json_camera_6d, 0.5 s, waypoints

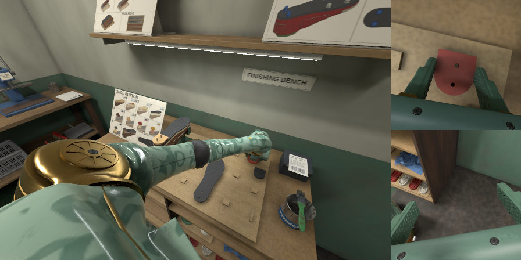R 463 595 125, 14 1 99, 97 -20 -14, 110. L 310 145 759, 23 46 86, 87 30 -39, 54. Base. Head 52 37. Camera 614, 0 -79 -61
{"right": {"position": [0.463, 0.595, 0.125], "rotation": [-0.193, -0.981, 0.033, 0.971, -0.195, -0.137], "gripper": 0.110}, "left": {"position": [0.310, 0.145, 0.759], "rotation": [0.433, -0.837, 0.335, 0.873, 0.296, -0.388], "gripper": 0.054}, "base": [0.000, 0.000, 0.000], "head": [0.900, 0.653]}

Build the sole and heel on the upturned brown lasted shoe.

{"right": {"position": [0.463, 0.595, 0.125], "rotation": [-0.193, -0.981, 0.033, 0.971, -0.196, -0.137], "gripper": 0.110}, "left": {"position": [0.195, 0.073, 0.695], "rotation": [0.433, -0.837, 0.334, 0.872, 0.296, -0.389], "gripper": 0.041}, "base": [0.000, 0.000, 0.000], "head": [0.899, 0.654]}
